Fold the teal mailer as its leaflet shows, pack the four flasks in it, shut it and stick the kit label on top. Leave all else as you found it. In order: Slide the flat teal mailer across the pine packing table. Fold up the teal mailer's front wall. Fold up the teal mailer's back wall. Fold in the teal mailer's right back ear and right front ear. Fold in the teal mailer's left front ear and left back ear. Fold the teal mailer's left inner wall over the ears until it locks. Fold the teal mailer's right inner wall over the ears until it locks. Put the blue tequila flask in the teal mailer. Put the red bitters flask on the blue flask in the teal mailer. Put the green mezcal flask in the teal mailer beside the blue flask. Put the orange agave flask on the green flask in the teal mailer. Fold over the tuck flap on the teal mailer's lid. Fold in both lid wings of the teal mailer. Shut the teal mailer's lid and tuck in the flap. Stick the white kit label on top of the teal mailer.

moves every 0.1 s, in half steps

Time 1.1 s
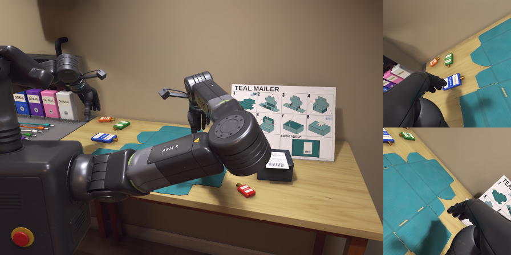C523 R502603470500600500503500600096t515488623i521606624m504606625r487607622l472604602e521561370 L405598511500600500497500400096t515512623i521394624m504394625r487393622l472396602e327567475

R499498499 L499498499
R499490499e507506501 L497490497e506510505
R497474497e516508504 L498474496e513520509
R498456496503500500500e522502506 L498456496501500499500e519522509
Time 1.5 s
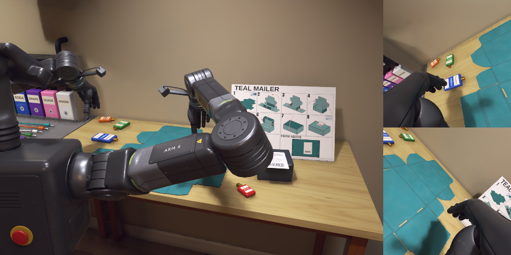C523 R502601470500600500503500600096t515488623i521606624m504606625r487607622l472604602e522562371 L405596511500600500497500400096t515512623i521394624m504394625r487393622l472396602e328569476

R498448496e523490507 L498448496e523514505
R497448497e520482513 L497448497e526508502
R497458500499500499500e516480515 L497460500e527510500
R497470503e515484514 L497474503499500501500e527518500
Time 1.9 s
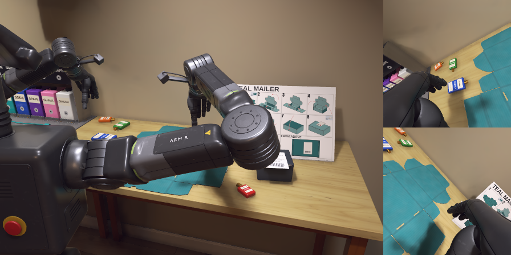C523 R502590470500600501503499600096t515488623i521606624m504606625r487607622l472604602e526559373 L405585511500600500497501400096t515512623i521394624m504394625r487393622l472396602e332571477

R497488503e509496511 L499492504e526530502
R497498503 L499502501e517524502
hold
R497494500500500500500
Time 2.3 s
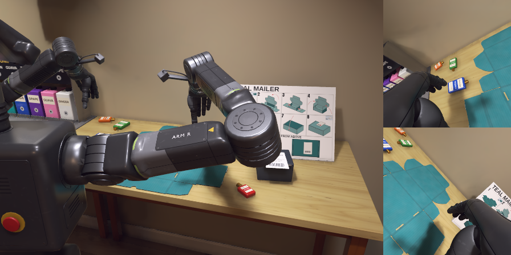C523 R502590470500600500503500600096t515488623i521606624m504606625r487607622l472604602e528559374 L405585511500600500497500400096t515512623i521394624m504394625r487393622l472396602e336575477

hold
hold
B498499496
B492495486
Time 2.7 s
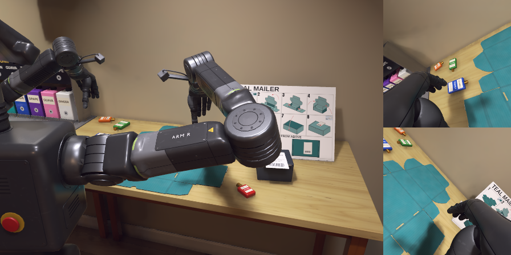C523 R503590469500600500504500600096t515488623i521606624m504606625r487607622l472604602e528559373 L406585511500600500496500400096t515512623i521394624m504394625r487393622l472396602e336575477

B485490472
B478486458
B471483446
B466480438
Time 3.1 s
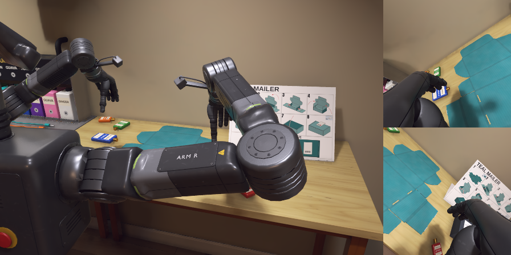C523 R520590442500600500518500598096t515488623i521606624m504606625r487607622l472604602e530559348 L430585497500600500482500402096t515512623i521394624m504394625r487393622l472396602e353575474

B462478431
B460477428
B460478428
B461478430
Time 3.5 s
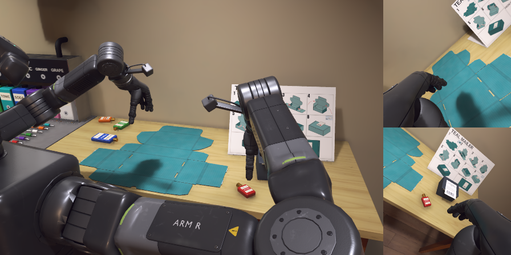C523 R538590395500600500539500592096t515488623i521606624m504606625r487607622l472604602e528559301 L462585468500600500461500408096t515512623i521394624m504394625r487393622l472396602e381575463

B465480436
B469482443
B476486455
B482489465
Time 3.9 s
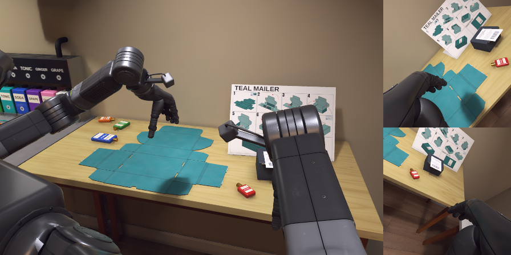C523 R543590358500600501553499585096t515488623i521606624m504606625r487607622l472604602e518559265 L480584442500600500447500415096t515512623i521394624m504394625r487393622l472396602e401575450

L499500507 B490494480
hold
hold
hold
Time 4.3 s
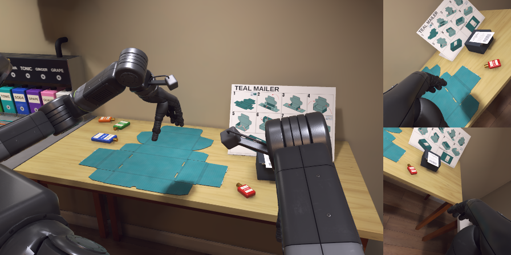C523 R543590354500600500555500583096t515488623i521606624m504606625r487607622l472604602e515559259 L482585440500600500445500417096t515512623i521394624m504394625r487393622l472396602e405575447

hold
hold
hold
hold
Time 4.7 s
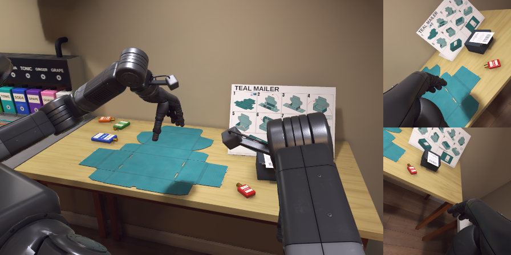C523 R544590354500600500555500583096t515488623i521606624m504606625r487607622l472604602e515559258 L483585440500600500445500417096t515512623i521394624m504394625r487393622l472396602e406575447

hold
hold
hold
R492522536504488490500 L471518541500486492500e451492523
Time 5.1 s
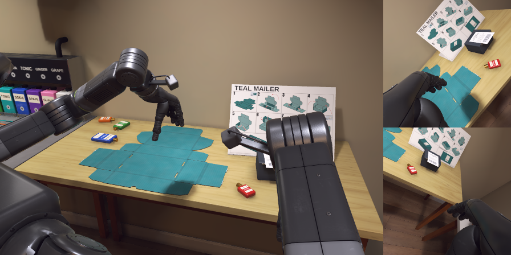C523 R544590354500600500555500583096t515488623i521606624m504606625r487607622l472604602e515559258 L483585440500600500445500417096t515512623i521394624m504394625r487393622l472396602e405575447

R485546573506476481500 L444538579501474484500e400486544
R479560594507470477500 L427550604499466480500e383496545
R480560596507468477500 L427552604499466480500e397524533
R483560593510468477500 L428550602499466480500e405542524
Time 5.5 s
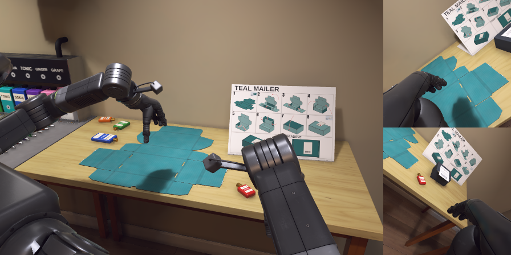C523 R541603373515599507534488593096t515488623i521606624m504606625r487607622l472604602e526572268 L469595461514599502467506406096t515512623i521394624m504394625r487393622l472396602e384575455

R486560590510470477500e546636580 L431550597501468482500e416548515
R484560588510470477500 L431548597501466482500e415546509
R481558589509470476500 L431548597501466482500e421542504
R481560589509470476500 L429550598499466480500e426546498
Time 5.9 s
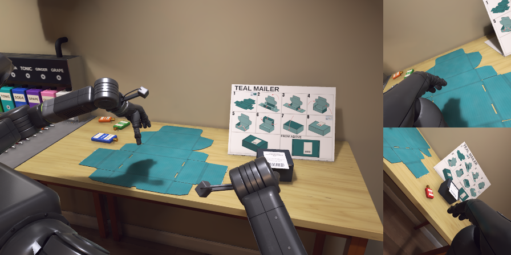C523 R539615392528594519510477597096t515488623i521606624m504606625r487607622l472604602e533598284 L456606481526596507491509401096t515512623i521394624m504394625r487393622l472396602e367585457

R481554591509474481500 L431550597499468480500e433548493
R476540603510494498500 L431550597502466480500e439542490
R470522616512518519500 L431550597502466480500e444534490
R464510625513532531500 L429548598501466482500e451528488
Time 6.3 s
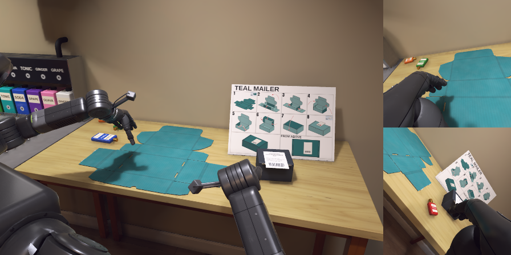C523 R534623415525593525512471595096t515488623i521606624m504606625r487607622l472604602e533615305 L442616502537592514516509402096t515512623i521394624m504394625r487393622l472396602e354593456

R463508623511534532500 L428550597501466482500e460526488
R464506622511534532500 L431550594502466480500e467524489
R466508620513534533500 L432550592502468480500e477524490
R467508622513534533500 L432548595501466482500e484522491
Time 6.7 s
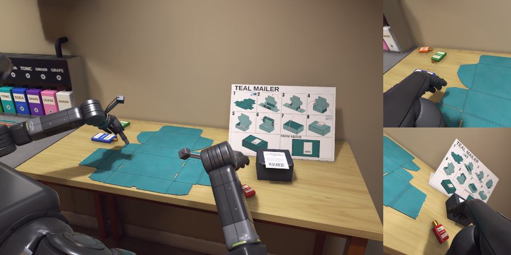C523 R526625441509595528541470586096t515488623i521606624m504606625r487607622l472604602e525624335 L428627523545586524540505408096t515512623i521394624m504394625r487393622l472396602e347599453

R469508620513534533500 L439544588501468482500e497518494
R469512620513536533500 L460530556501480487500
R469510620513536533500 L485508519501492496500
R468510617513534533500
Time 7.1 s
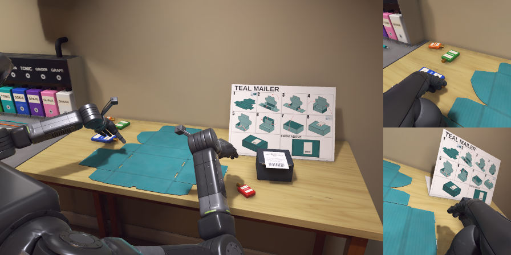C523 R518628467495593535566477571096t515488623i521606624m504606625r487607622l472604602e511625358 L421632533547583530551502414096t515512623i521394624m504394625r487393622l472396602e346601452

R470510616513534533500
R470512619513534533500
R470512613513534531500e437430586
R478508583511526524500e460430561 L500498497
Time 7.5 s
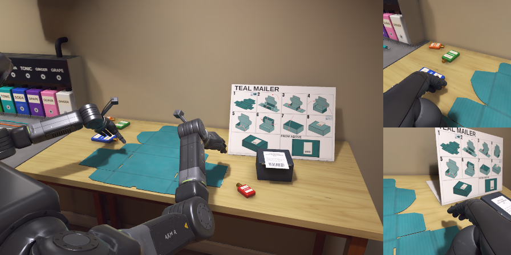C523 R510630491484588544584488554096t515488623i521606624m504606625r487607622l472604602e496615378 L421632533547583530551502414096t515512623i521394624m504394625r487393622l472396602e346601452

R490504553509518517500e473444541
R496502537506514514500e476450532
R494502533505512513500e470448532
R493500534505512510500e460440534
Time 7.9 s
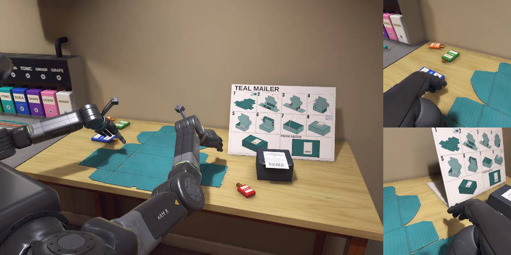C523 R508631500480585549589495545096t515488623i521606624m504606625r487607622l472604602e491604386 L421632533547583530551502414096t515512623i521394624m504394625r487393622l472396602e346601452

R490502534505512510500e442426539
R494500524503510508500e442430534
R498498509e463456517
Re487486505
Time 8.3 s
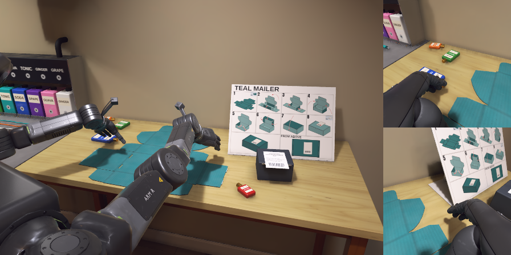C523 R507632506479583552591498541096t515488623i521606624m504606625r487607622l472604602e481592392 L421632533547583530551502414096t515512623i521394624m504394625r487393622l472396602e346601452

hold
R501496493
hold
hold
L500496497
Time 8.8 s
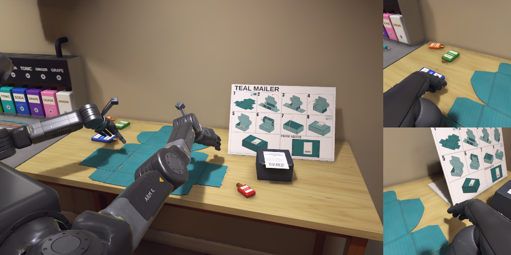C523 R507632506479583552591498540096t515488623i521606624m504606625r487607622l472604602e481592392 L421632533547583530551502414096t515512623i521394624m504394625r487393622l472396602e346601452

L500494494
hold
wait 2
L501496496
R499498489 L500496492 B502501500
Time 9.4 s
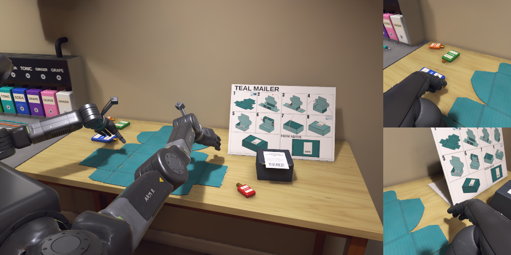C523 R507632506479583552591498540096t515488623i521606624m504606625r487607622l472604602e481592392 L421632532547583530551502414096t515512623i521394624m504394625r487393622l472396602e346601452

R496496483 L497496486 B505501500
R496500480 L495498485 B508502500
R495498479 L496500480 B510503500
R493498478 L495498479 B510503500
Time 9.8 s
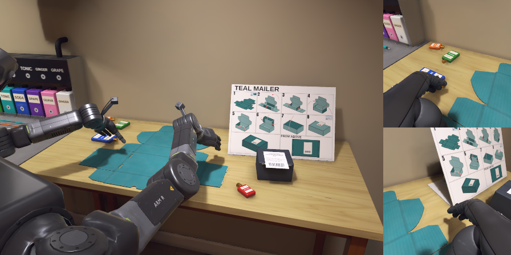C523 R507632505479583552591498540096t515488623i521606624m504606625r487607622l472604602e489599391 L421632532547583530551502414096t515512623i521394624m504394625r487393622l472396602e344601455

R493498478 L492496479 B509502500
R496496478 L493494480 B508502500
R498494482 L498494482 B506502500
R498498490
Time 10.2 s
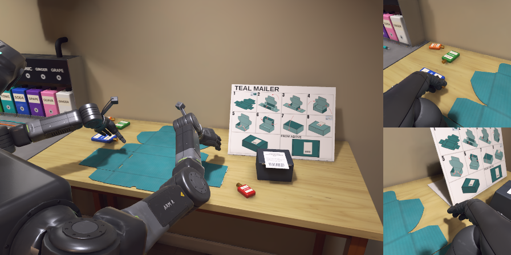C523 R508632506479583552592498540096t515488623i521606624m504606625r487607622l472604602e495605391 L421632533547583530551502414096t515512623i521394624m504394625r487393622l472396602e343602457

R497498494 L500498494
hold
hold
hold
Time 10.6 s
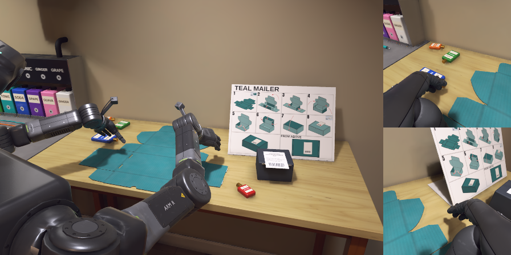C523 R507632505479583552591498540096t515488623i521606624m504606625r487607622l472604602e495605391 L421631532547583530551502414096t515512623i521394624m504394625r487393622l472396602e343602457

hold
hold
hold
hold
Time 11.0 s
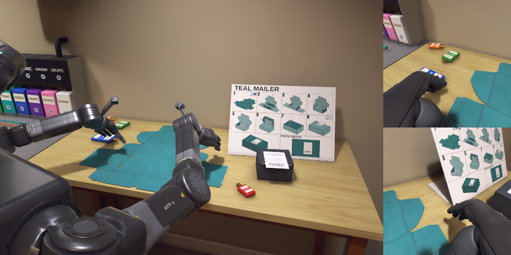C523 R507632505479583552591498540096t515488623i521606624m504606625r487607622l472604602e495605391 L421632532547583530551502414096t515512623i521394624m504394625r487393622l472396602e343602457

R501532493e504508496 L501532496
R500564492e505516491 L500564494
R502570491e508514491 L500570494
R500548494e505506494 L501546496
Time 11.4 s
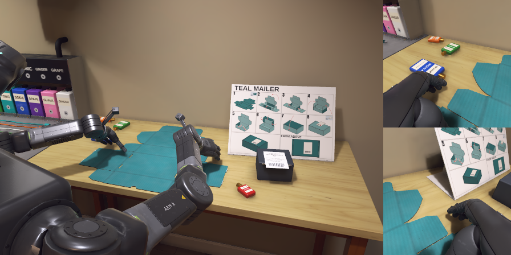C523 R507642505479583551591498540096t515488623i521606624m504606625r487607622l472604602e496607390 L421642532547583530551502414096t515512623i521394624m504394625r487393622l472396602e343605456

R500532494e501500496 L501534496
R500522494e499500499 L501524496
R503516494 L498518496
hold
